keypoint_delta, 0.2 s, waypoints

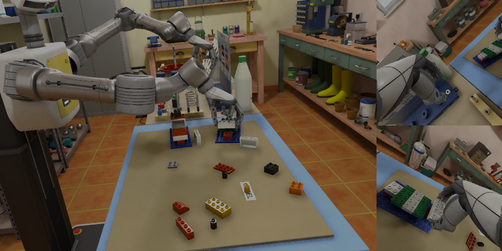R 103 437 1084, 0 100 0, 98 0 -18, 58, tips 13 15 134, 26 88 135, 7 89 135, -11 45 61. L 50 292 1446, 0 100 0, -99 0 17, 44, tips 14 -21 134, 26 -81 135, 7 -81 135, -11 -44 71. Base. Camera 520, -4 37 93, 100 9 0

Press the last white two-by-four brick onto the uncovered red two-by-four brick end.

R501503503516500497486499503t502530494i498483498m499485497r500501500 L500500500505500499496500500t500501500i500499500r500500499 B500500500
